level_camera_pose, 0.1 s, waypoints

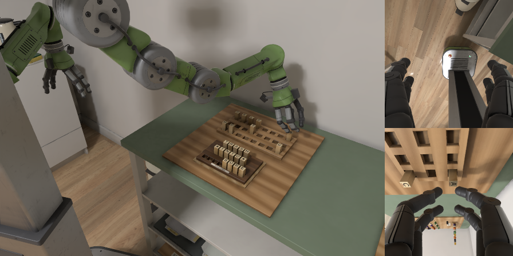R 350 576 804, 37 87 -31, 63 1 78, 20, tips 18 -18 147, 18 18 147, -18 17 146, -18 -18 146. L -460 472 903, 0 100 0, 97 0 -24, 126, tips 18 74 147, 18 -74 147, -18 -74 147, -18 74 147. Base. Camera 665, -1 58 81, 100 2 0
R587644451537587469563501578020t500500500i500500500m500500500r500500500 L385618476500600500597500476126t500500500i500500500m500500500r500500500 B500500500

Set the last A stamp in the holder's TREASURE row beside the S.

R590648452538587470563500578020t500499500
